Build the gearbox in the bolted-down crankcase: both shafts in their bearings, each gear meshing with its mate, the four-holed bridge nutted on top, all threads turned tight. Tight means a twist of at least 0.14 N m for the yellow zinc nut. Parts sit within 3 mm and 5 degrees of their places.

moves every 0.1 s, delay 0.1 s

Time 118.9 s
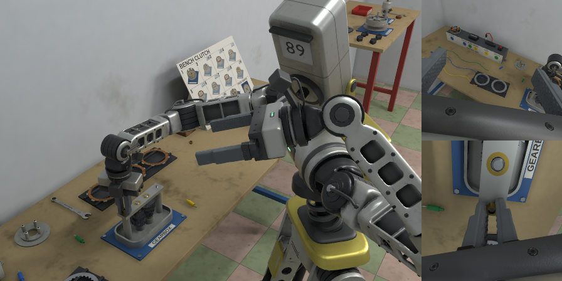C533 R438713486500600500597500476023e480668544 L497600402405529515519511598110e591628355

hold
hold
R500500500500496500500
R500500500500478500500
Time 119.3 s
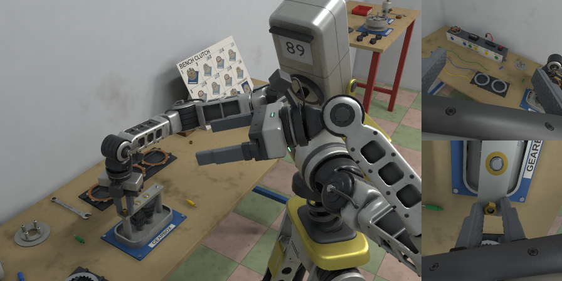C533 R439713485500600500598500479023e480668544 L497600402405529515519511598110e591628355

R500500500500458500500
R500500500500448499500
R499500501500447499500
R500500500500447500500
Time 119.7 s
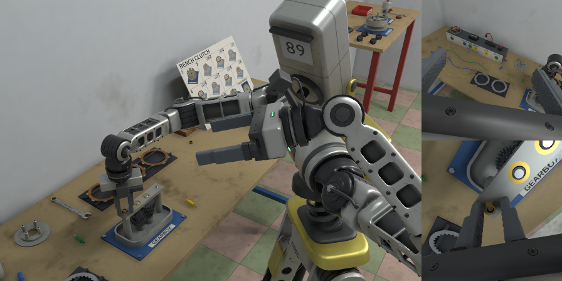C533 R439713485500600500588499547023e479665544 L497600402405529515519511598110e591628355

R500500500500447500500
R500499500500446500500
R500500500500446500500
R500500500500447500500
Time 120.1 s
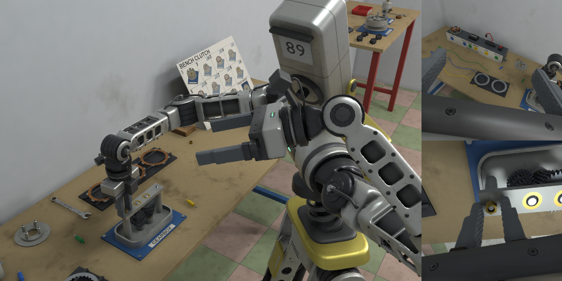C533 R439713485500600500527500596023e479663545 L497600402405529515519511598110e591628355

R500500500500447500500
R500500500500447500500
R500500500500446500500
R500500500500446500500
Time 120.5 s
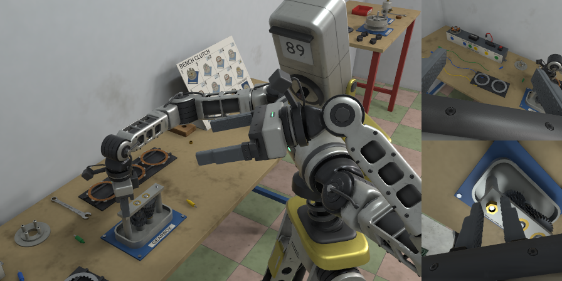C533 R439713485500600500458500591023e479662545 L497600402405529515519511598110e591628355

R500500500500447500500
R500500500500447500500
R500500500500447500500
R500500500500447500500
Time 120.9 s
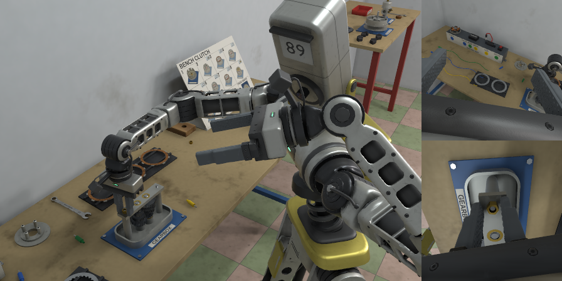C533 R439713485500600500403500523023e479660546 L497600402405529515519511598110e591628355

R500500500500446500500
R500500500501446500500
R500499500501447500500
R500499500500447499500
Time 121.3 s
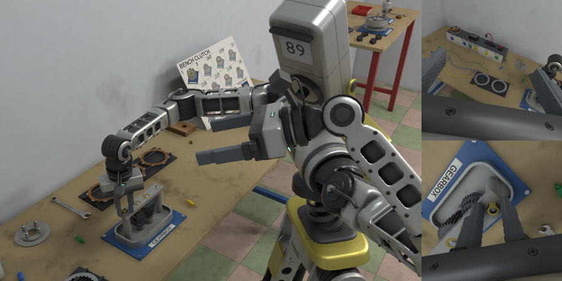C533 R439713485499600500416500446023e478658546 L497600402405529515519511598110e591628355

R500500500500447499500
R500501500500447500500
R500500500500446500500
R500500500500446500500
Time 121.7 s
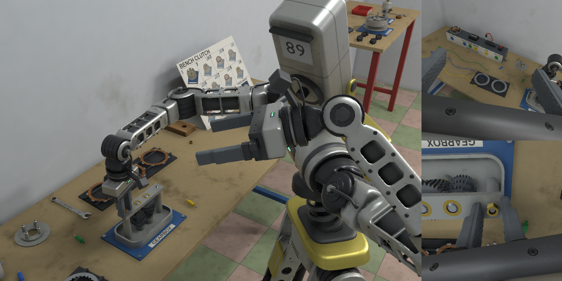C533 R439713485500600500481500402023e478657546 L497600402405529515519511598110e591628355

R499500500500450500477
R500500500500469500500
R500500500500489500500
hold
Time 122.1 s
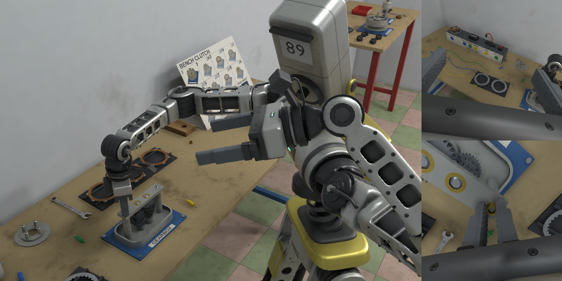C533 R438713485500600500528500404012e478657546 L497600402405529515519511598110e591628355

R501500500500504500500
R501500500500523500500
R501500500500543500500
R500500500500551500500
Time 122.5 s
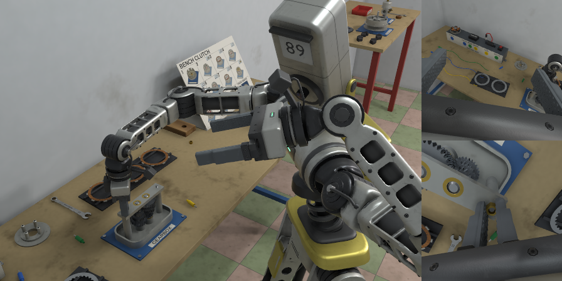C533 R438713485500600500506500400012e478657546 L497600402405529515519511598110e591628355

R500500500500553500500
R501500500500554500500
R501500500500554500500
R501500500500553500500
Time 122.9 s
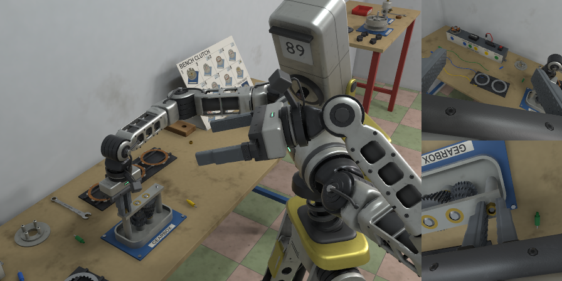C533 R438713485500600500432500427012e478658546 L497600402405529515519511598110e591628355

R501500501500553500500
R501500501500553500500
R501500501500553500500
R501500501500553500500
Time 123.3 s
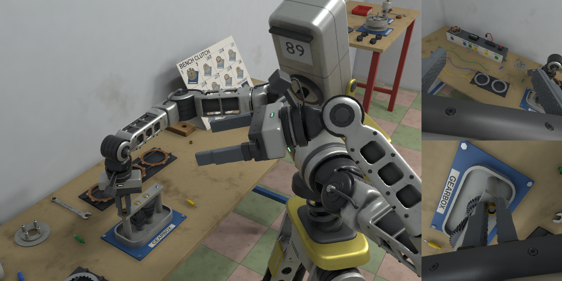C533 R438713485500600500400500508012e478659545 L497600402405529515519511598110e591628355

R501500501500554500500
R502500501500554500500
R502500501500553500500
R502500501500553500500
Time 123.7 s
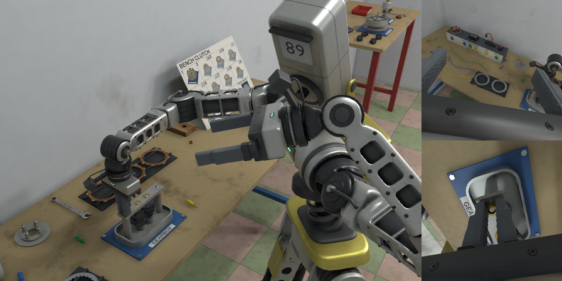C533 R438713485500600500437499577012e479661545 L497600402405529515519511598110e591628355

R502500501500553500500
R502500500499553500500
R502500500499554500500
R502500500500554500500
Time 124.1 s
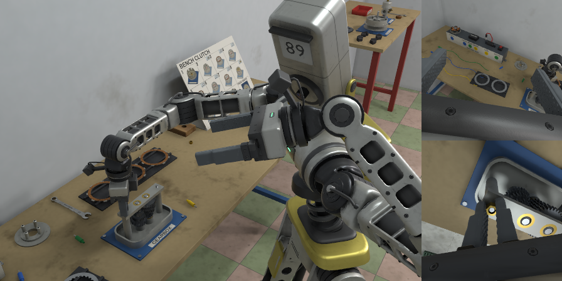C533 R438713485499600500512500599012e479662545 L497600402405529515519511598110e591628355

R502500500500553499500
R502500500499553500500
R502500500499553500500e502509500
R502500500500553500500
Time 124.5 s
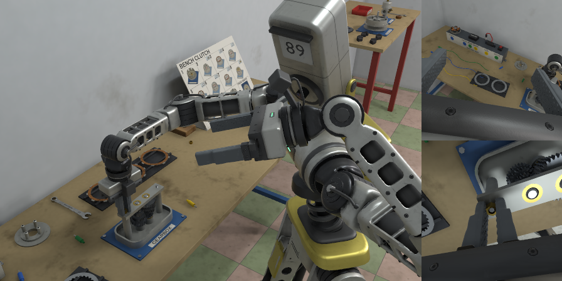C533 R438713486499600500580500560012e479665545 L497600402405529515519511598110e591628355

R502500499500553500500
R502500499499553500500
R501500499499550500500
R501500499500531500500
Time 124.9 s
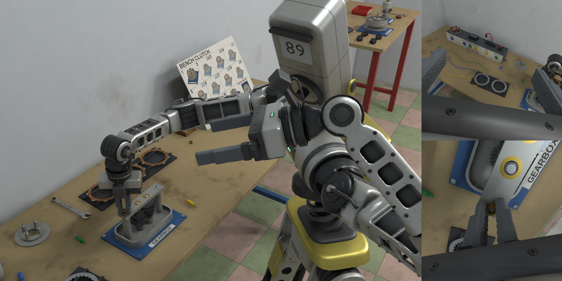C533 R438713486500600500600500495012e480667544 L497600402405529515519511598110e591628355

R501500499500511500500
hold
hold
R501500499500499500511
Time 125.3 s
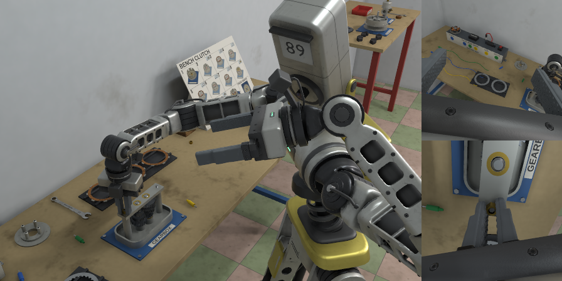C533 R438713486500600501597500476012e480667544 L497600402405529515519511598110e591628355

hold
hold
hold
R500500500500496500500
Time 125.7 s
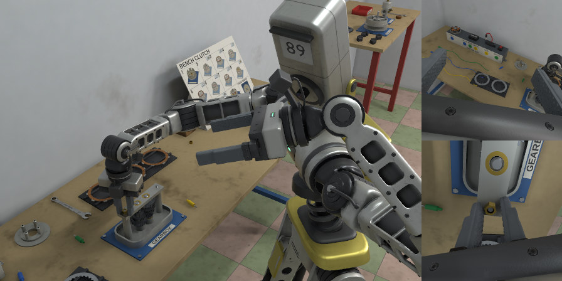C533 R439713485500600501597500477023e480668543 L497600402405529515519511598110e591628355

R500500500500478500500
R500500501500458500500
R500500501500448500500
R500500500500447500500
